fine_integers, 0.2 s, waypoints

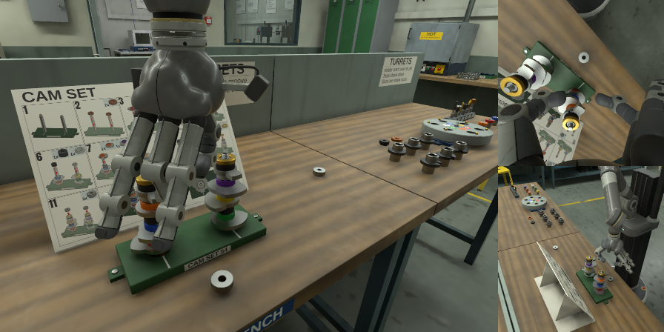R 503 343 173, -1 1 -100, -53 85 1, 48, tips 0 -37 158, 30 121 160, 0 34 160, -30 123 158. Camera 206 516 362, 65 -63 -43, -68 -73 3
50350,34319,17272,8628,-30155,-125,4796,0,-3686,15760,3034,12103,16031,0,3440,16026,-3034,12311,15831

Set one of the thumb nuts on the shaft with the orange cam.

47950,33421,14783,8477,-30113,-138,4867,0,-3700,15757,3034,12497,15693,0,3452,16016,-3034,12380,15787
